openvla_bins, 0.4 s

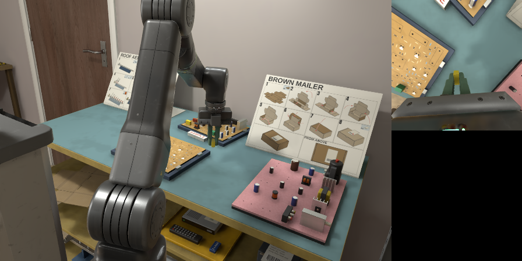R 61 38 1106, -3 91 41, 100 1 6, 11. Base. Camera 568, 3 -91 -41

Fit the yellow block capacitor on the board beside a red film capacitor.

53 122 135 129 83 108 17 128 128 128
